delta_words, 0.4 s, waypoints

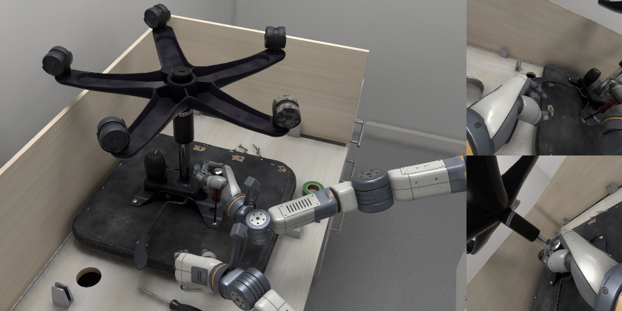R -75 819 942, -96 -1 29, 29 0 96, 0, tips 17 64 107, 20 43 70, 5 39 66, -9 35 62, -20 33 60. L -55 895 758, -2 57 82, 100 0 3, 15, tips 15 -26 125, 15 -68 125, 7 -43 74, -10 -40 66, -21 -39 59. Camera 1033, 2 63 78, 100 -3 0

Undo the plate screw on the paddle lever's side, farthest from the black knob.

R right 1 down 13 away 1 tipaway 0t499515488i500498495m500502496r500502496l501501495 L left 1 down 1 away 1 tipaway 0t500500500i500500501m500500500r500500500l500500500
